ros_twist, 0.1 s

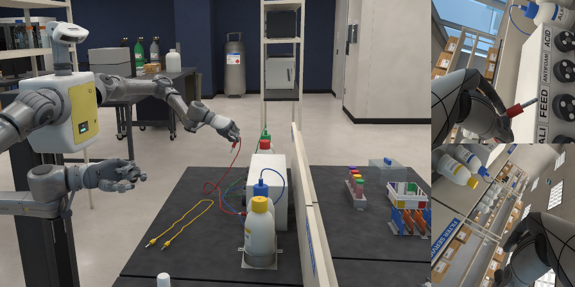R 520 -549 409, 95 -32 -2, 32 94 10, 19, tips 16 26 122, 17 75 123, 7 47 80, -11 44 71. L 679 316 284, 58 29 -76, -68 69 -26, 0, tips 18 -41 122, 19 -61 124, 7 -48 68, -11 -46 60. Base. Camera 865 -1472 772, -15 95 -27, 99 15 -3

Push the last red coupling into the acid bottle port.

right_twist: {linear: {x: 0.000, y: 0.000, z: 0.000}, angular: {x: 0.00, y: 0.00, z: 0.00}}
right_gripper: {position: 0.018}
right_thumb: {thumb_x: 0.000, thumb_y: 0.000, thumb_z: 0.000}
right_index: {index_x: 0.000, index_y: 0.000, index_z: 0.000}
right_middle: {middle_x: 0.000, middle_y: 0.000, middle_z: 0.000}
right_ring: {ring_x: 0.000, ring_y: 0.000, ring_z: 0.000}
left_twist: {linear: {x: 0.037, y: 0.226, z: 0.061}, angular: {x: 0.45, y: -0.22, z: -0.34}}
left_gripper: {position: 0.000}
left_thumb: {thumb_x: 0.000, thumb_y: -0.013, thumb_z: 0.000}
left_index: {index_x: 0.000, index_y: 0.010, index_z: 0.000}
left_middle: {middle_x: 0.000, middle_y: 0.000, middle_z: 0.000}
left_ring: {ring_x: 0.000, ring_y: 0.000, ring_z: 0.000}
cmd_vel: {linear: {x: 0.000, y: 0.000}, angular: {z: 0.00}}
